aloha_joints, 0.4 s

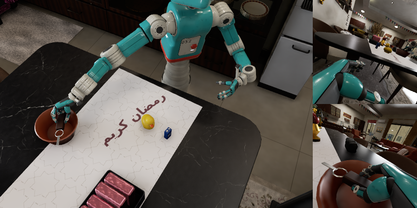R joints 28 65 15 59 15 -57 87, 314 -591 844, 56 -31 -77, -27 -95 18, 21, tips 14 16 82, 16 46 83, 3 48 83, -7 29 37, -14 28 33. L joints 6 30 -5 107 103 -63 6, 288 77 757, -34 -91 -25, -93 36 -3, 63, tips 10 8 81, 14 -69 82, 3 -70 83, -8 -70 80, -19 -69 68. Torso joints 207. Camera 976 -465 1758, -56 20 -81, 31 95 2
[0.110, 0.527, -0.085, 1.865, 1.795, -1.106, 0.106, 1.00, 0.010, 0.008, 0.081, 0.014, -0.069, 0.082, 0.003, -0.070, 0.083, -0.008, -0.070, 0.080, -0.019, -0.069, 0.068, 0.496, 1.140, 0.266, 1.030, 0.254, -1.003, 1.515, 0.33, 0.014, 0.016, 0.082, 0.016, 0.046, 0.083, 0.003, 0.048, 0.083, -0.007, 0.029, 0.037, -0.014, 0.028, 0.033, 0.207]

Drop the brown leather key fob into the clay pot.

[0.109, 0.526, -0.084, 1.864, 1.796, -1.107, 0.105, 1.00, 0.010, 0.008, 0.081, 0.014, -0.069, 0.082, 0.003, -0.070, 0.083, -0.008, -0.070, 0.080, -0.019, -0.069, 0.068, 0.500, 1.147, 0.267, 1.040, 0.261, -1.016, 1.510, 0.47, 0.014, 0.010, 0.082, 0.016, 0.052, 0.083, 0.003, 0.054, 0.083, -0.007, 0.028, 0.037, -0.014, 0.028, 0.033, 0.207]
